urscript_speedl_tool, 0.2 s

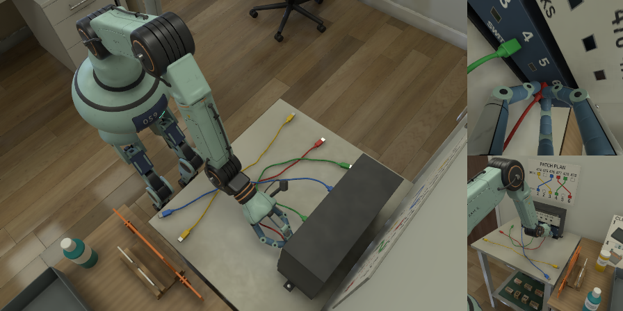R 94 944 308, 65 48 -60, -42 -43 -80, 8, tips 0 -17 146, 3 2 140, -13 10 146. Base. Camera 1016, -4 86 52, 100 5 0

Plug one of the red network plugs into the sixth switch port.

speedl(in_tool([0.001, -0.001, -0.004, 0.00, 0.00, 0.00]), a=5)
rq_move(236)
set_thumb([0.000, -0.009, -0.004])
set_index([0.007, 0.007, -0.001])
set_middle([-0.005, 0.003, -0.002])
set_base([0.000, 0.000, 0.00])
